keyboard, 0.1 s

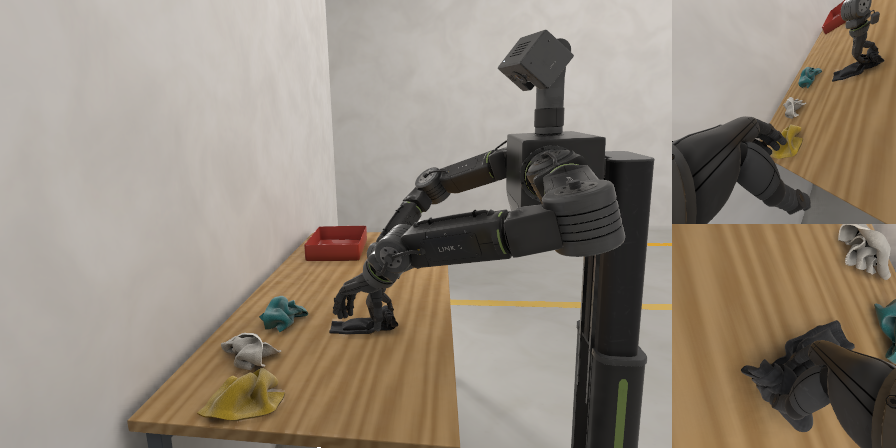R 128 636 1445, 50 86 14, -82 52 -26, 16, tips 12 27 104, 18 55 105, 3 56 104, -10 52 102, -23 53 92. L 30 404 915, -6 100 6, 68 8 -73, 66, tips 12 0 104, 18 -78 105, 4 -79 105, -11 -79 102, -23 -80 90. Base. Camera 676, -1 22 98, 100 6 0

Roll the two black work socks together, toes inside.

R> a1 s1 i1 e1 l2 x15
